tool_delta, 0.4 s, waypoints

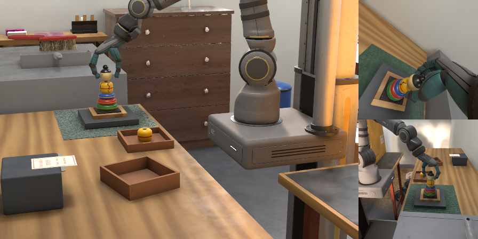R -211 309 1577, 2 100 0, -100 2 4, 42, tips 13 12 105, 20 67 105, 5 67 105. Base. Camera 449, 0 27 96, 100 0 0

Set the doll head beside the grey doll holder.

R501503497498500592501t500500500i500500500m500500500 B500501500
